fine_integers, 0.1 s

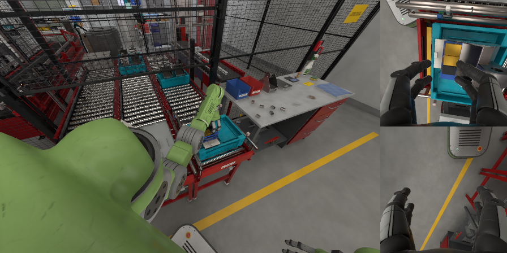R 356 -292 197, 0 0 -100, 0 100 0, 126, tips 18 -74 147, 18 74 147, -18 74 147, -18 -74 147. L 612 346 274, -3 -8 -100, 35 93 -9, 48, tips 18 32 147, 18 -32 147, -18 -32 147, -18 32 147. Base. Head 43 46. Camera 94 55 883, 51 48 -72, 68 -73 0
35570,-29194,19736,3,-31387,-21,12610,1842,-7384,14667,1842,7366,14673,-1842,7366,14673,-1842,-7365,14673,61159,34624,27376,-5612,-30701,1327,4832,1834,3209,14690,1842,-3223,14687,-1842,-3176,14658,-1842,3208,14659,0,0,0,7503,7990

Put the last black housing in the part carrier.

35483,-29157,19792,0,-31403,7,12610,1842,-7381,14669,1842,7362,14675,-1842,7362,14675,-1842,-7362,14675,55902,37287,27208,-3716,-30926,1753,4851,1834,3208,14694,1842,-3256,14683,-1842,-3160,14672,-1842,3142,14588,-4,-9,-2,7501,7990
